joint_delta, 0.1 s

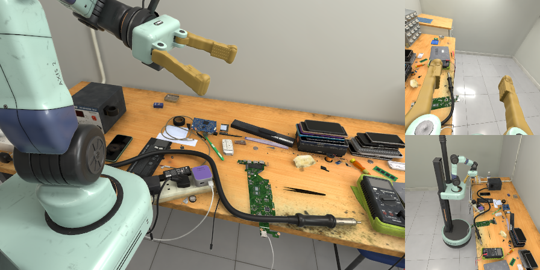R joints -18 -7 128 -66 101 -51, 229 -156 404, -6 -97 -25, -100 8 -6, 100. Torso joints 630. Camera -101 -249 539, 75 25 -61, 34 -94 4

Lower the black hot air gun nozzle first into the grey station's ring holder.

R500500500500500500500
